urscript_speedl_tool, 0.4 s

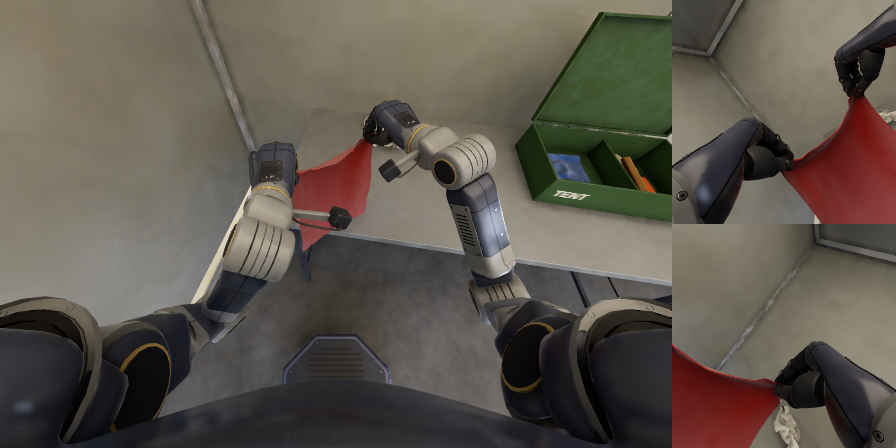R 78 326 455, -30 77 57, -36 -64 68, 0, tips 16 41 125, 20 52 126, 4 49 127, -13 47 121, -27 49 109. L -91 327 340, -4 77 64, 5 64 -76, 0, tips 15 -43 126, 21 -55 126, 4 -52 128, -12 -47 122, -28 -49 109. Base. Head 0 57. Camera 688, 0 84 54, 100 0 0

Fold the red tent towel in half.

speedl(in_tool([0.000, 0.000, 0.000, 0.00, 0.00, 0.00]), a=5) # right
rq_move(255) # right
set_thumb([0.000, 0.000, 0.000]) # right
set_index([0.000, 0.000, 0.000]) # right
set_middle([0.000, 0.000, 0.000]) # right
set_ring([0.000, 0.000, 0.000]) # right
set_little([0.000, 0.000, 0.000]) # right
speedl(in_tool([0.000, 0.000, 0.000, 0.00, 0.00, 0.00]), a=5) # left
rq_move(255) # left
set_thumb([0.000, 0.000, 0.000]) # left
set_index([0.000, 0.000, 0.000]) # left
set_middle([0.000, 0.000, 0.000]) # left
set_ring([0.000, 0.000, 0.000]) # left
set_little([0.000, 0.000, 0.000]) # left
set_base([-0.026, -0.275, 0.271])
set_head([0.00, 0.00])
